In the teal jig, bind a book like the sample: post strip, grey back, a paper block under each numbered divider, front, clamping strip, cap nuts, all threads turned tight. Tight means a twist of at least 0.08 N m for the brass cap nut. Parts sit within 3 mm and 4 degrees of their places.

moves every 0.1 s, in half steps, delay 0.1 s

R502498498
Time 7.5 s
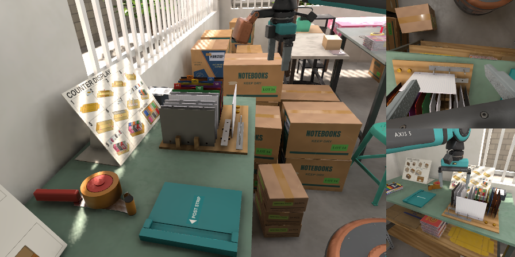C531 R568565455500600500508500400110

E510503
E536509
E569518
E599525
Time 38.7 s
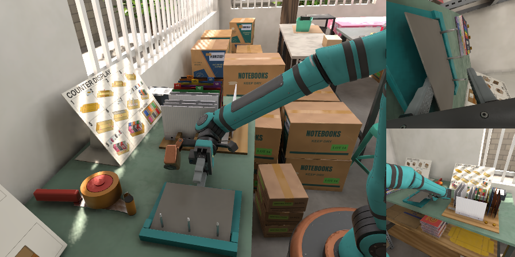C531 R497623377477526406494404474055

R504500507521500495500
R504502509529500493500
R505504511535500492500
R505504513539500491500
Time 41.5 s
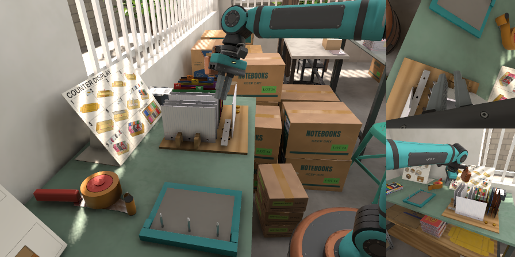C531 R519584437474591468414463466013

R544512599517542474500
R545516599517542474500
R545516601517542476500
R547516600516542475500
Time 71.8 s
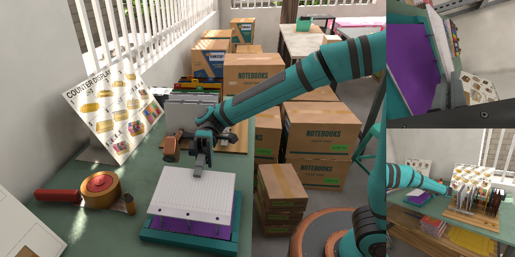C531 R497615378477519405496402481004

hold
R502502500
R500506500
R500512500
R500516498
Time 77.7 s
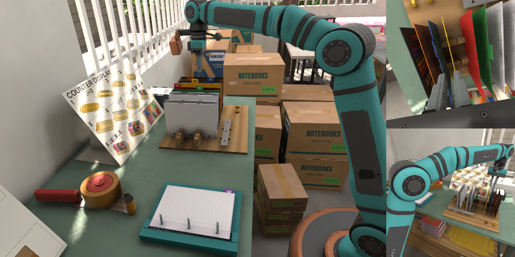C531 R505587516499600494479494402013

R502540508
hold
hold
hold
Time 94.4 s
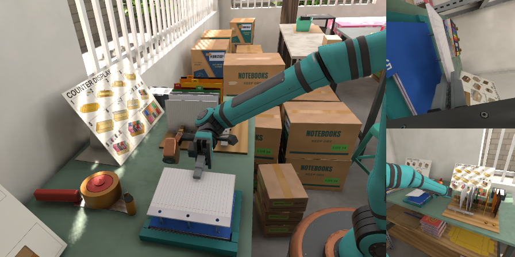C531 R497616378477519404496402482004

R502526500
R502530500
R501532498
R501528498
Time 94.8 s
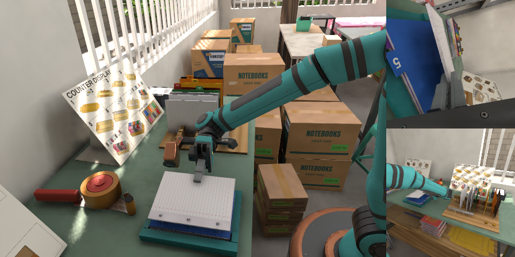C531 R497620378477519404496402482004

R501524498
hold
hold
hold
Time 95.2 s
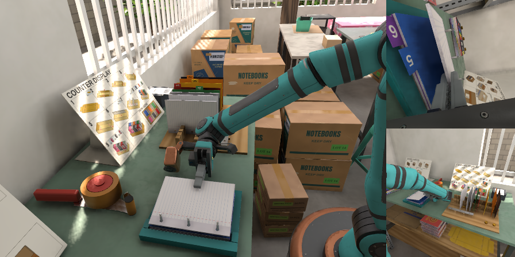C531 R497624377477519404496402482004

hold
R502498500
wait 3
R501498498500500500521
hold
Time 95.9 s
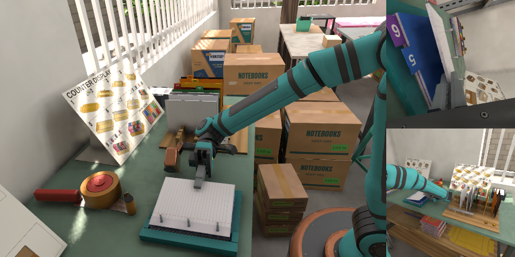C531 R497624378477519404496402482004

hold
hold
R502498501504500499500
R504498507510500498500
R506498515518500496500
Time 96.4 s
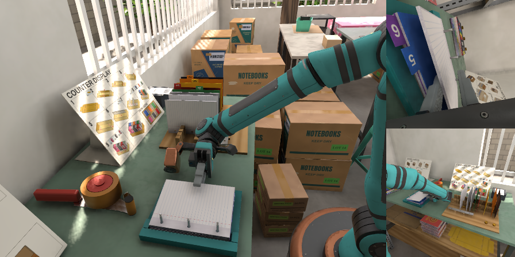C531 R497625378477519404496402482025

R507498521525500494500
R508498525529500493500
R509500527533500492500
R509500527531500492500
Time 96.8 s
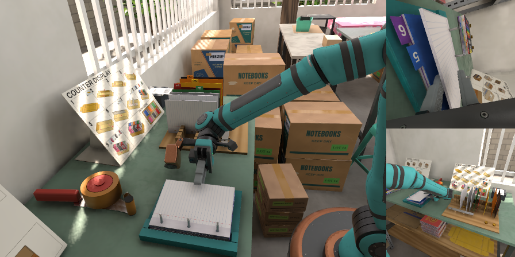C531 R498625380478530407493405471025

R508500523529500493500
R505492530526500496488
R504480542522500497500
R503466565523500494500
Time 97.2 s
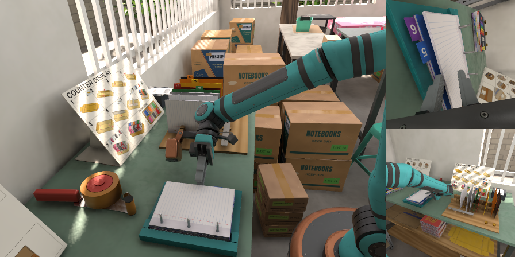C531 R498625384479545413489411457020

R502452588527498493500
R503440608531498493500
R503432625535498494500
R502428633537500493500
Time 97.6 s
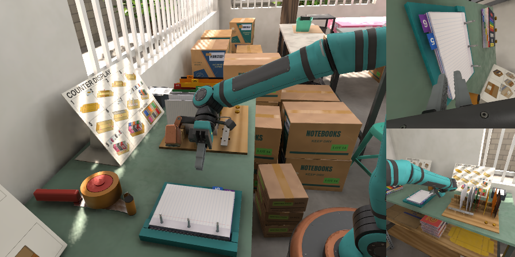C531 R499619396482557420487418445013

R503426637539500491500
R503424639539500491500
R503424641539498491500
R502428643539498491500
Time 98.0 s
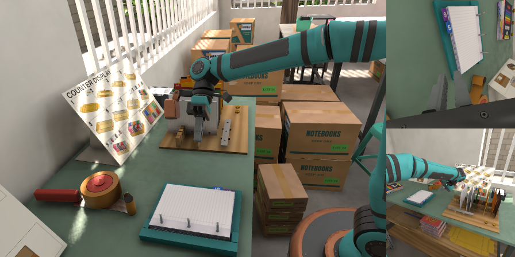C531 R499608417484572432484431430013

R504434645541498491500
R503442649543500490500
R504452655543498490500
R503460659545498490500
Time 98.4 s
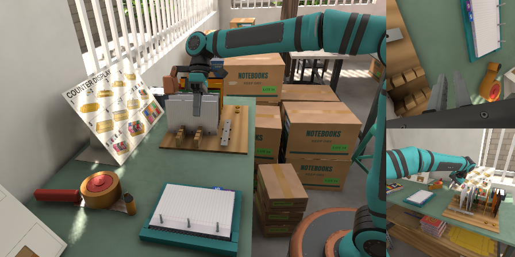C531 R499598440488585449481448417013

R503464661545498490500
R505468661545498490500
R504466661545498490500
R505474653543498491500
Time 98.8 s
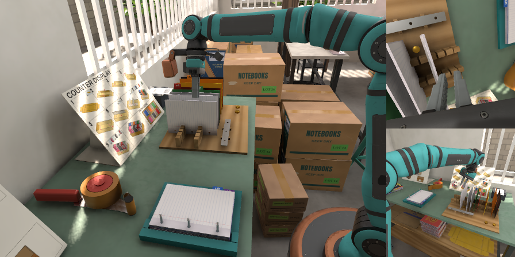C531 R499592468494596473480472406013

R503484638539500492500
R504498614531500493500
R504510583523500495500
R501516551516498497500
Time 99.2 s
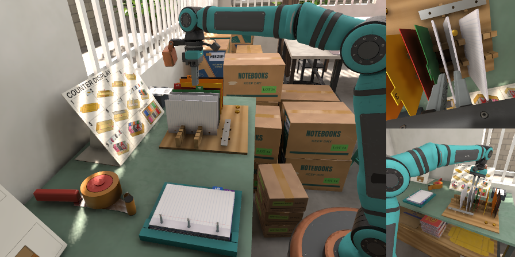C531 R500589487498599490479490403013

R502512526
hold
hold
hold
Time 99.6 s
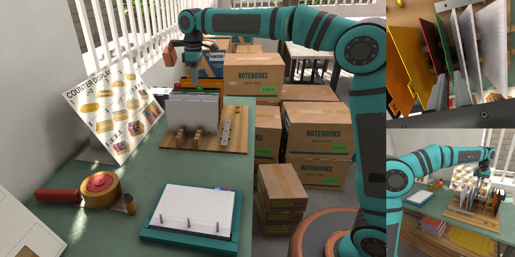C531 R500592494500600497479496402013

hold
R502512498
R502530498
R502548498
R499558496
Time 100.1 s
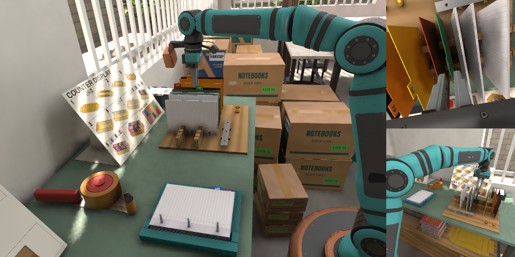C531 R500594494500600497479497402013

R501560496
R501552496
R502536498
hold
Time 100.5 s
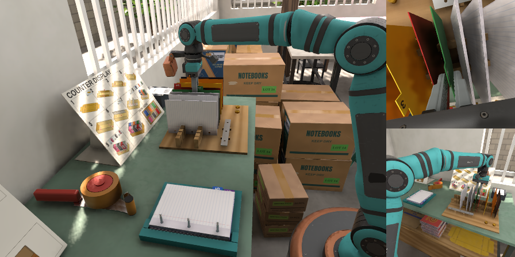C531 R499603494500600497480497402013

hold
R502500498502500500487
hold
hold
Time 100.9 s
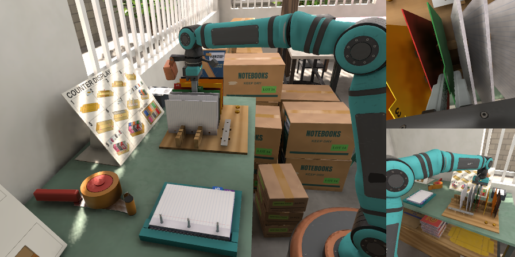C531 R499605494500600497480497402012

hold
R502494500
R502478500
R502456500
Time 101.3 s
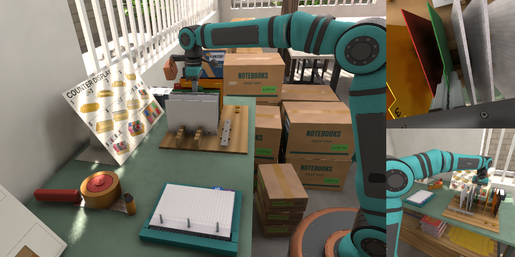C531 R499605494500600498479498402001

R504426499
R504398499
R504374499
R502358498
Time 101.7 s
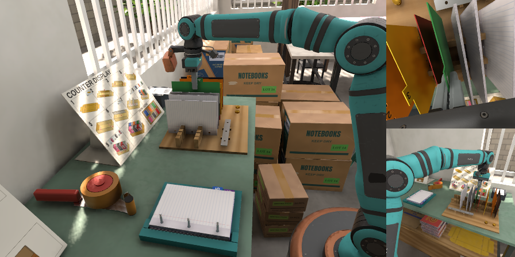C531 R499592494500600497480498402001

R502354489498500500500
R502360479494500501500
R501384455486500503500
R501410428479500506500
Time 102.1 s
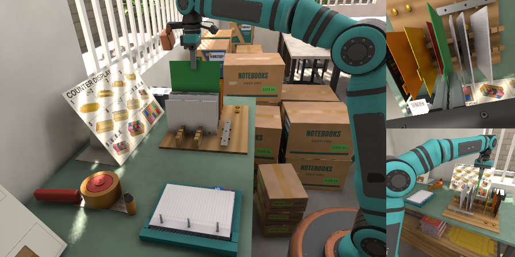C531 R499573493499600496479496402001

R500442394467500509500
R500466365459502511500
R498486345453502510500
R497496335449502511500
